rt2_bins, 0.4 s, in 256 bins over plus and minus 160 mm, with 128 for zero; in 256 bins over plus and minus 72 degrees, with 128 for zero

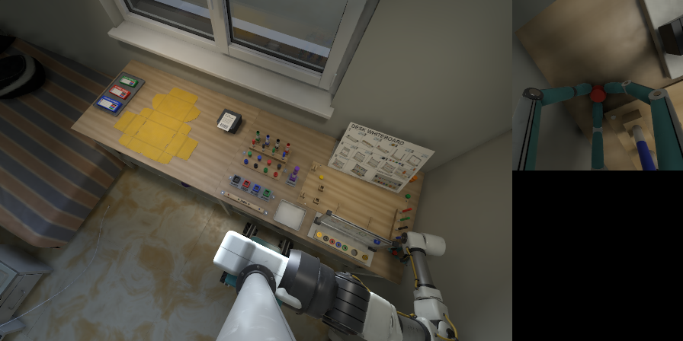R 348 -620 8, -6 -8 -99, 86 51 -9, 22, tips 0 -16 200, 15 9 200, -16 9 200. Base. Camera 24 12 1253, 33 16 -93, 42 -91 -1

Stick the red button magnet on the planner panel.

0 120 131 155 129 129 143 249 128 141 122 113 119 120 144 120 121 128 128 128
